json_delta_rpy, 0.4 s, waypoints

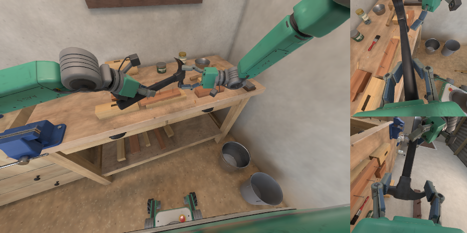R 562 -104 718, 17 99 -2, 2 2 100, 76. L 498 39 709, 45 -60 -66, -79 -61 2, 21. Base. Camera 123 -9 988, 64 -9 -76, -13 -99 0

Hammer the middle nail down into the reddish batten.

{"right": {"position": {"x": -21.4, "y": -88.4, "z": 4.5}, "rotation": {"roll": 0.5, "pitch": 0.0, "yaw": -0.1}}, "left": {"position": {"x": 5.8, "y": 4.1, "z": 1.8}, "rotation": {"roll": -2.6, "pitch": -2.8, "yaw": 6.6}, "grip": 0.00}, "base": {"forward": 0.0, "left": -0.1, "turn_left": 0.0}}
